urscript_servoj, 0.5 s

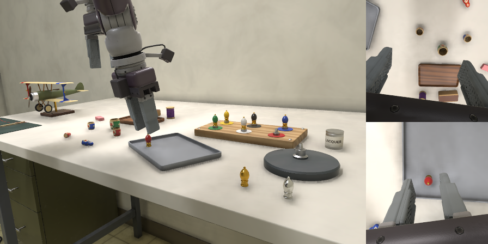R joints -35 41 27 79 -19 24 -125, 469 61 53, 22 -1 -98, -6 -100 0, 36. L joints 6 22 24 85 0 49 -6, 485 235 188, 0 0 -100, 0 100 0, 94. Torso joints 690. Camera 103 -427 188, 68 70 -21, 71 -71 -4
servoj([-0.6102, 0.7075, 0.4795, 1.3875, -0.3322, 0.4115, -2.1805]) # right
rq_move(157) # right
servoj([0.1060, 0.3893, 0.4185, 1.4817, -0.0002, 0.8523, -0.1059]) # left
rq_move(0) # left
set_torso([0.690])

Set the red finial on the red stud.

servoj([-0.6062, 0.7710, 0.4954, 1.3472, -0.3613, 0.3762, -2.1529]) # right
rq_move(183) # right
